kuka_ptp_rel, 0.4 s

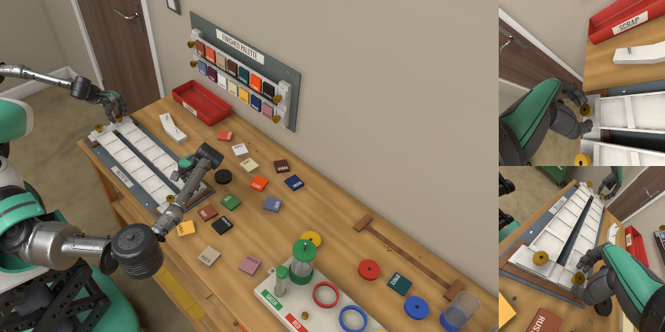R joints 122 60 -108 90 132 -69 -65, 535 -223 62, 0 0 -100, 5 100 0, 35, tips 15 22 124, 23 72 126, 6 72 125, -10 40 66, -21 39 60. L joints 130 60 -114 121 64 -81 91, 530 230 59, 0 -1 -100, -89 -46 1, 35, tips 15 -22 124, 24 -72 125, 7 -72 125, -10 -40 66, -22 -39 59. Torso joints 163. Base. Camera 109 -972 1042, 46 51 -73, 74 -67 -1

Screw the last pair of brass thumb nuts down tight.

R: PTP_REL {A1 -4.19, A2 -18.05, A3 1.38, A4 -21.26, A5 1.63, A6 -30.29, A7 -43.37}
R: GRIP(34.4)
L: PTP_REL {A1 -1.73, A2 -17.86, A3 -1.08, A4 -17.55, A5 18.02, A6 -21.34, A7 42.08}
L: GRIP(34.6)
